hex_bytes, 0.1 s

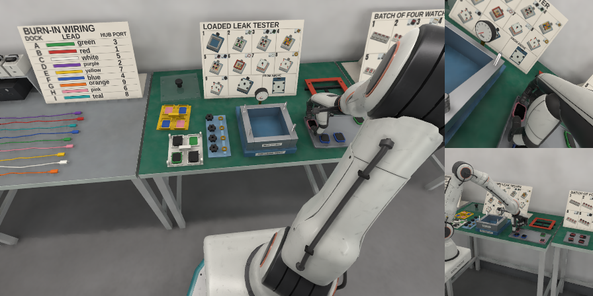R 361 666 600, -1 100 1, -6 -1 100, 20, tips 24 37 155, 24 95 157, 9 62 97, -14 57 86, -30 57 78. Base. Head -6 54. Camera 673, 0 81 59, 100 0 0

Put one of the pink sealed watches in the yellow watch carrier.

8017FF7CC800800800F60800800800800800800800800800800800800800800800800800800800800
